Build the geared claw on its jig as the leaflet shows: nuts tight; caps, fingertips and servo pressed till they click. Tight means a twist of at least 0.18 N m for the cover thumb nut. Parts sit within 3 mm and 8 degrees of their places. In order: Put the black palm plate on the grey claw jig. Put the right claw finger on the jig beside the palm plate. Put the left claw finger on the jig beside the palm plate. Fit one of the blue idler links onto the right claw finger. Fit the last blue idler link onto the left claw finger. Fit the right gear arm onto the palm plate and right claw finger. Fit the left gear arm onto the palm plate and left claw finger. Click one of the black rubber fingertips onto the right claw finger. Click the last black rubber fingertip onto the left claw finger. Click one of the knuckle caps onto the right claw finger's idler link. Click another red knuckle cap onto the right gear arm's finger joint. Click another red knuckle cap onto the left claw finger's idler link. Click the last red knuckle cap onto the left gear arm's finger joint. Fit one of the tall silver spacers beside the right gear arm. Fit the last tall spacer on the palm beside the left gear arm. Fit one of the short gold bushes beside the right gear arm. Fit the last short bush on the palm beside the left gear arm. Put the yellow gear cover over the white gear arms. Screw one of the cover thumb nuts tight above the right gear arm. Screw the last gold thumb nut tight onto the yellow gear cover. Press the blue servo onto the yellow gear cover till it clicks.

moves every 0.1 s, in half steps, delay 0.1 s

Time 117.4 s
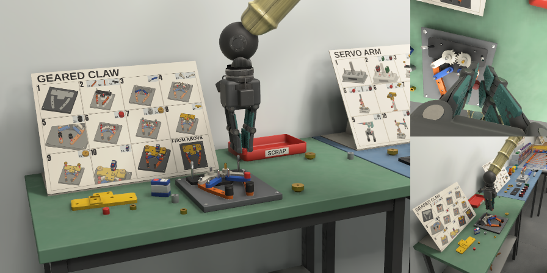C514 R520585565501600500596499527014e607445550

R500532500e488520508
R500524500e493514507
R500512500e497506502
Re500502500
hold
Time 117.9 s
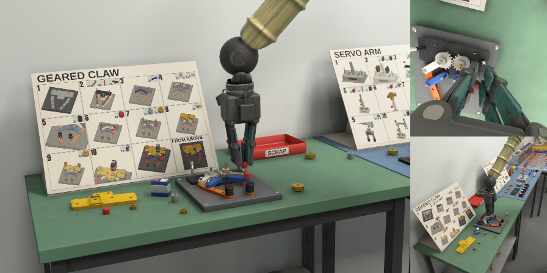C514 R520592565501600500596499527014e604449551

hold
hold
hold
R499504498
R499508498
R500510500
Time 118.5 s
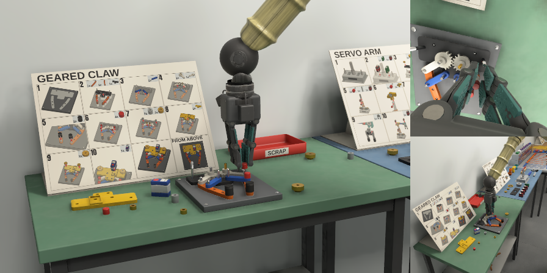C514 R520593564501600500596499527014e604450551

R500510500
R502510499
R502510499
R500510500
R500510500
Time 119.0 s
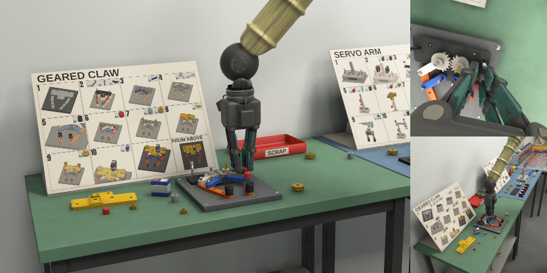C514 R520595565501600500596499527014e603451552

R500514500
R500518500
R500522500
R500522500
R500500500
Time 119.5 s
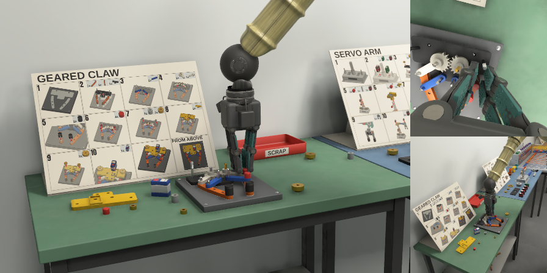C514 R520596565501600499596499527013e603452552

hold
hold
R500502500
hold
hold
R500500500
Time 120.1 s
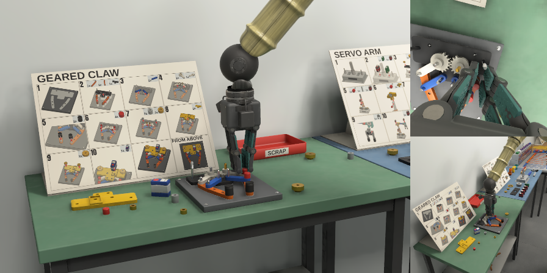C514 R520596565501600500596499527013e602452551

hold
hold
hold
R500500500500500500510
R500500500500500500505
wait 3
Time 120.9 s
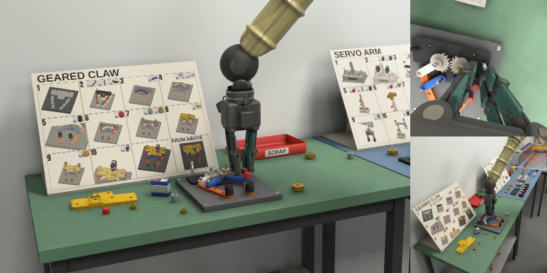C514 R520596565501600500596499527018e602452551

hold
R500482500
R502462499500502500500
R501446497
R497444495500498500509
R475454488500484500500e508490497
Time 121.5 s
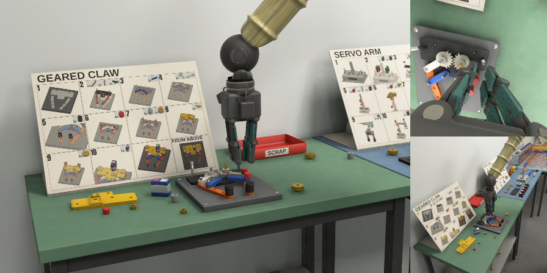C514 R520589564501600500597500526019e605447550

R450470473500468500500e488510501
R423484458500452500500e463530496
R402494445500442500500e446544491
R392502441500438500500e433556487
R388508438500436500500e428564484
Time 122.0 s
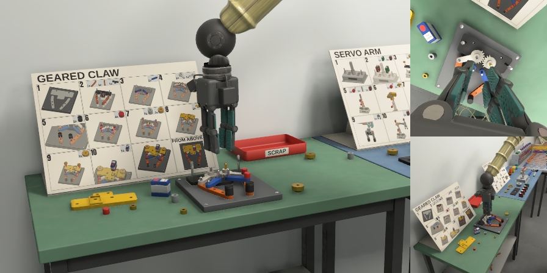C514 R504581556501600500582500557027e600451549

R387512437500434500500e425572479
R384516436501432502500e423576472
R384518436499432503500
R387522437499434503500
R389526440499434503500
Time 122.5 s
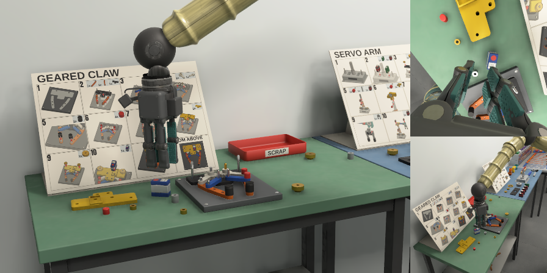C514 R473584539502600499533500594027e579471542

R396530443499438503500
R412530453501448502500e441586446
R432530464502458503500e454574454
R454528476501468504500
R473524485501478502500
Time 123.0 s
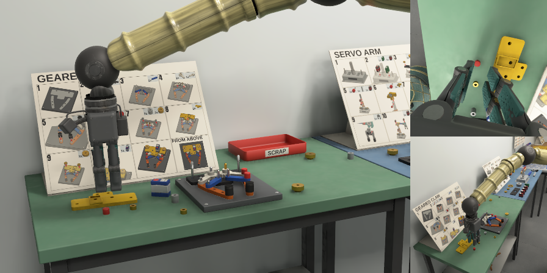C514 R448592526502600499480501598027e560495527

R488516493501490502500
R496510498
hold
R500500500
hold
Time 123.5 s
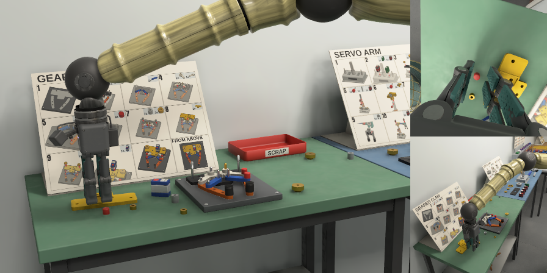C514 R444596524501600500470501596027e557500523

hold
R500512500
R500526500
R501532497
R500526500
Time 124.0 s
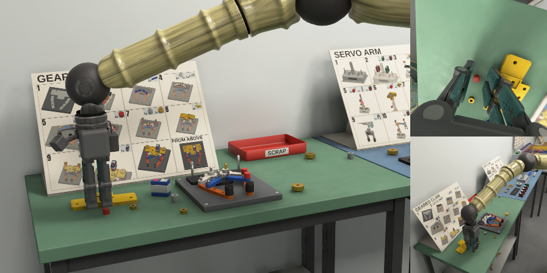C514 R444600524501600500471501596028e557502523

R500518500
R500510500
R502506499
hold
R500500500500500500473
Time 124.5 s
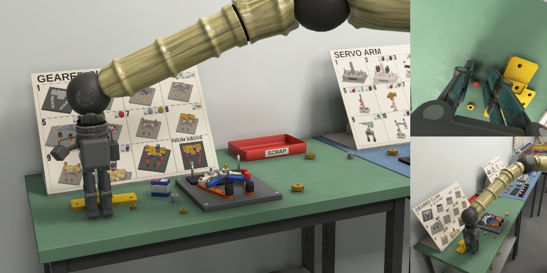C514 R444603524501600500471501596027e557504523

hold
hold
hold
hold
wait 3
R502472499
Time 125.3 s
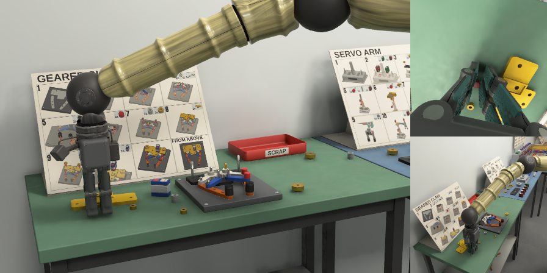C514 R444603524501600500471501596013e556505523

R506446501
R523440509500502500500e524448527
R546452517500504500500e537440547
R574462530499506498500
R596466538499506498500
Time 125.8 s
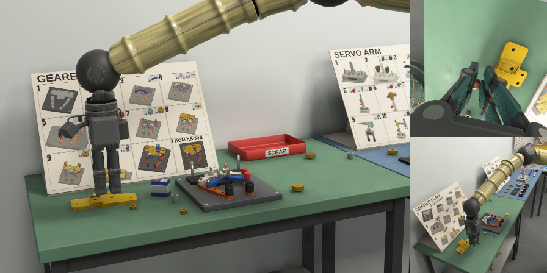C514 R451592526500600500473500596013e562493528

R611472543499508498500
R620482544499508498500e587428574
R618494545499508498500e589442570
R614502546499508498500e582452560
R598508537499508498500
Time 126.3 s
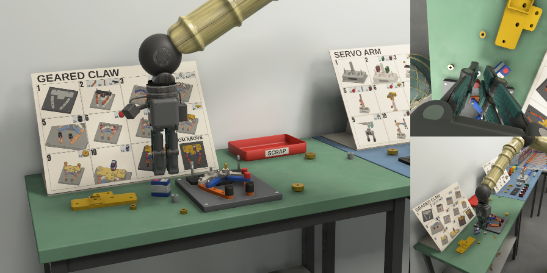C514 R481587538500600500480500598013e583472547

R577514528499506498500
R550522519499504498500
R528524512
R513518505501502497500
R506510501
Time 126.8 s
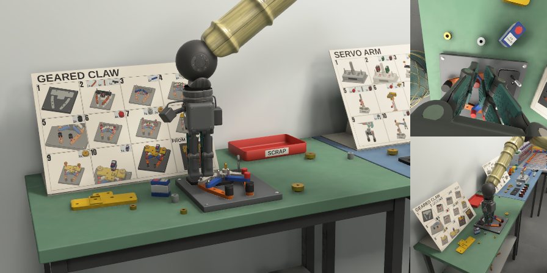C514 R497592544500600499484501599013e595466556

hold
hold
hold
R497500499
R497504499
R500508500
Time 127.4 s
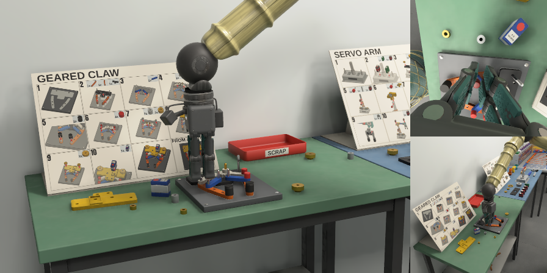C514 R497592544501600500484500599013e595467555

R500510500
R500510500
R500510500
R500510500
R500510500
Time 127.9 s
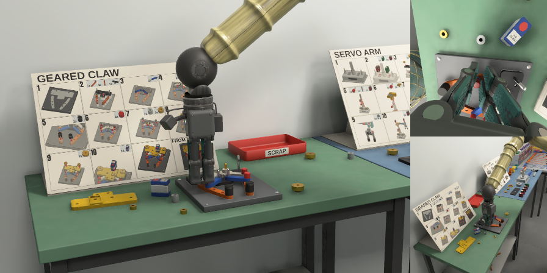C514 R497595544501600500484500599013e594468555

R500512500e502510506
R502516499
R500520500
R500524500
R500502500
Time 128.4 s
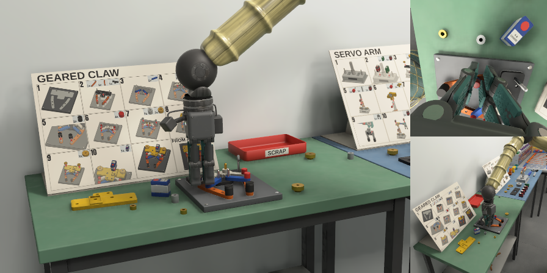C514 R497596544501600500484500599013e593469556

hold
hold
hold
hold
hold
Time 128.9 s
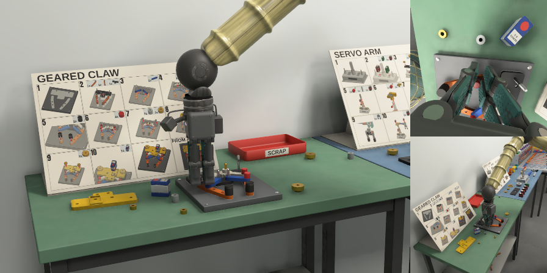C514 R497596544501600500484500599013e594469556

R500500500
hold
hold
hold
R500500500500500500510
R500500500500500500505
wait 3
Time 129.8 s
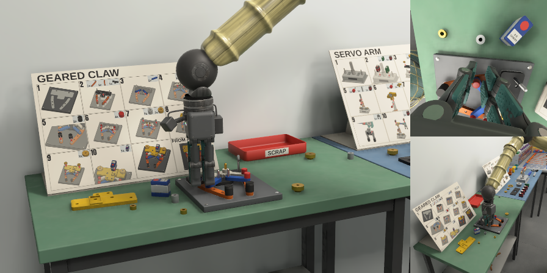C514 R497596544501600500484500599018e594469556

hold
R499476498
R501452502500502500504
R512446521498516501500
R522458546497534499500e538478517
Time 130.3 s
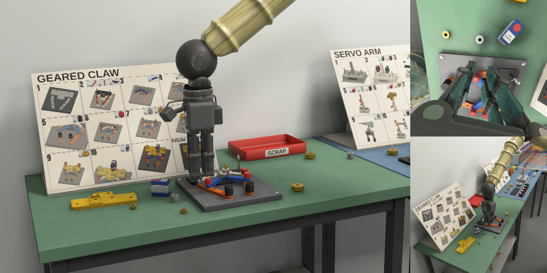C514 R497589545501600500486500599022e596466555

R532470580496550501500e547484526
R541480603496558501500e553488532
R546484614496566501500e554492533
R548490620494568502500e553496532
R547498623495570503500e550500531
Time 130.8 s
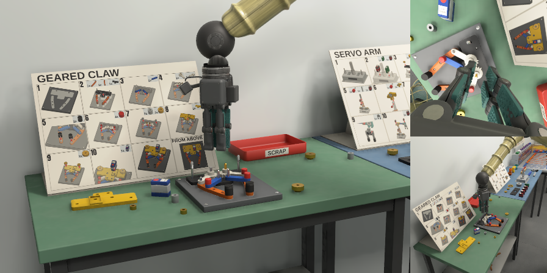C514 R508583569499600496538504592022e608461562

R548500624497570502500e546504529
R548504624498570504500e539506525
R541508624498570504500e531512520
R523510627501570504500e512524518
R505516625501570504500
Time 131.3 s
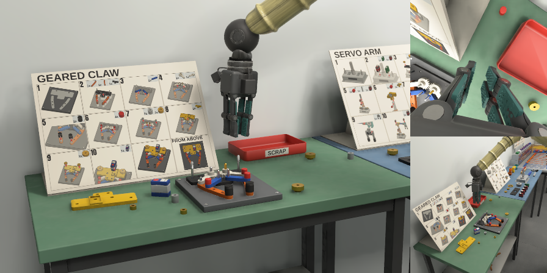C514 R520584607491600496590510543022e621465571

R474522615501568504500
R445526598501564504500
R430530567502554503500
R433530541503544505500
R451528521505532504500
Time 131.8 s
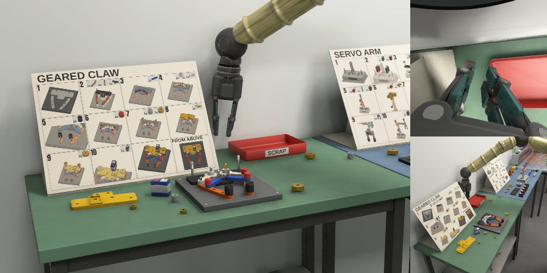C514 R509591630488599501599512492022e608478570

R470524509504522502500
R484518501e487520499
R494512499501502502500e501510504
hold
R499500498500500500500
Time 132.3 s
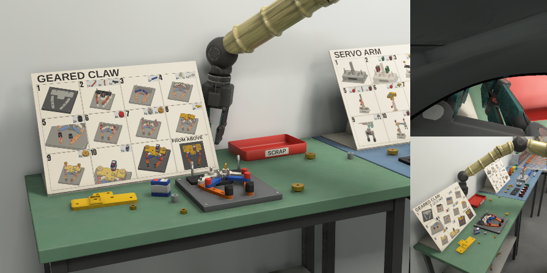C514 R504596633486599505597514479022e601486568

hold
hold
hold
hold
R500512500
R500526500
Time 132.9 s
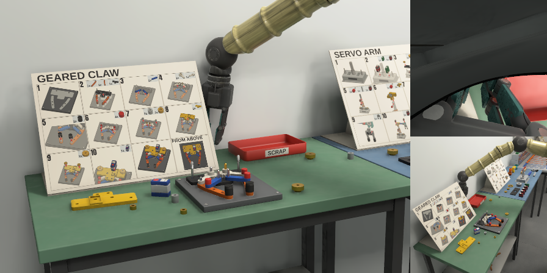C514 R504596632487599505597514479022e601486568

R500532500
R500528500
R501520502
R500512500
R500506500500500500478
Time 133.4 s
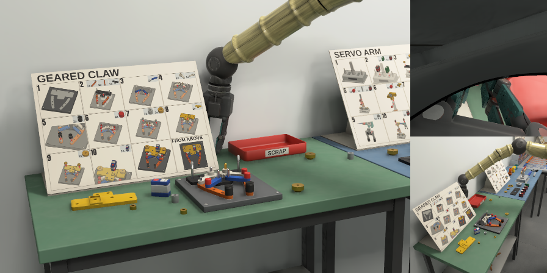C514 R504603632487599505597514479022e599490569

hold
hold
hold
hold
hold
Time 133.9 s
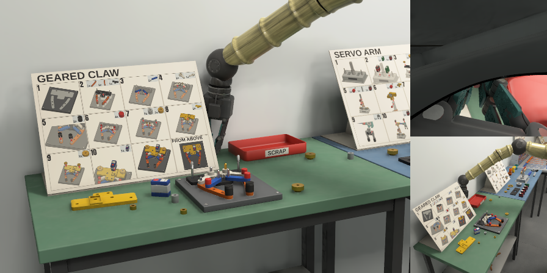C514 R504603632487599505597514479013e599490569

R500484500
R500470500
R500456500
R503452498
R518452490499494498500
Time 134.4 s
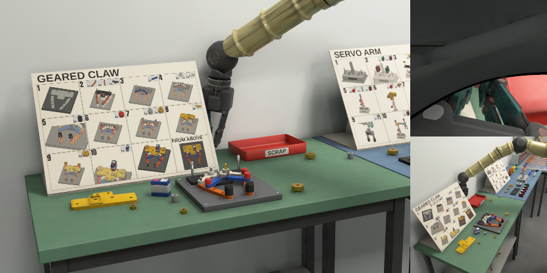C514 R504597632486599505597515479013e600487568

R537454480498490497500e541446506
R561456461499486496500e559426508
R572458442498484494500
R558464415497482495500
R532470394497480492500
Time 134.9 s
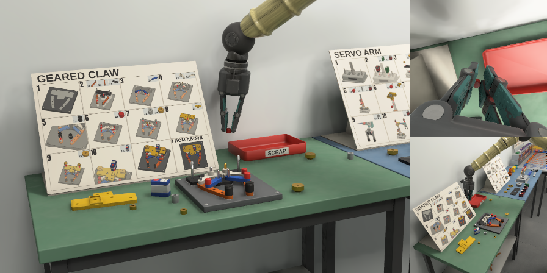C514 R518584620488599503599512491013e615464568

R501478384497480492500
R477482380497480492500e480460463
R459486380497480492500e466474460
R451492386498480494500e455482458
R444496386498480494500e449488457
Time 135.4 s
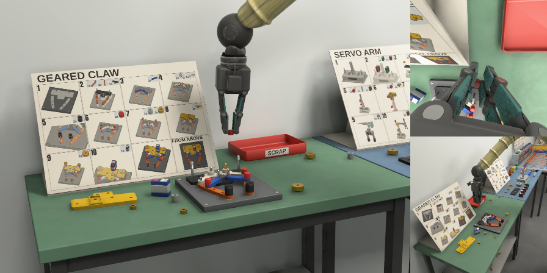C514 R512580588494600500599506510013e609453557

R443498389500482493500e446494457
R446506392501482494500
R450512398499482496500
R459516414499484496500
R467520433499488498500
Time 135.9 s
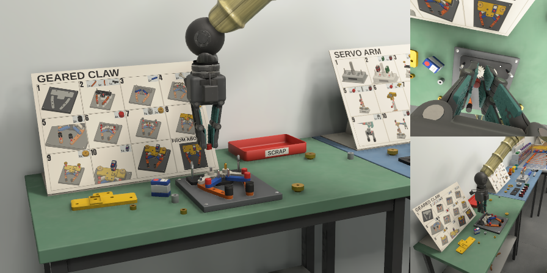C514 R499582561500600500596500527013e594452544

R478524457499492498500
R489528476499494498500e482520498
R496536491500496500500e488524508
R501542497
R502530499
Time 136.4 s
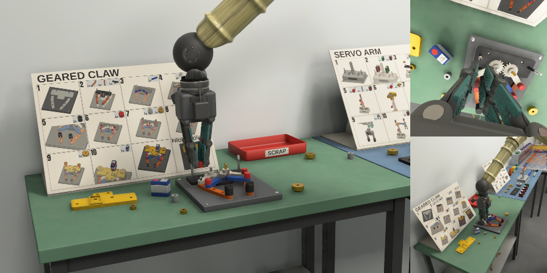C514 R495589554501600500595499532013e589456543

R500512500
R500502500
hold
hold
R500502500
R500504500
